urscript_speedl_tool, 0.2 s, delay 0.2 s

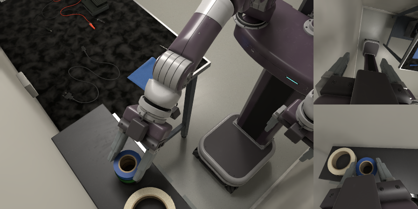R -83 546 170, -45 64 -62, -81 -1 59, 60. L 308 617 248, 0 100 0, -64 0 77, 94. Camera 606, -3 86 50, 100 3 0

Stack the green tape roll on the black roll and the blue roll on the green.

speedl(in_tool([0.000, 0.000, 0.000, 0.00, 0.00, 0.00]), a=5) # right
rq_move(54) # right
speedl(in_tool([0.000, 0.000, 0.000, 0.00, 0.00, 0.00]), a=5) # left
rq_move(0) # left
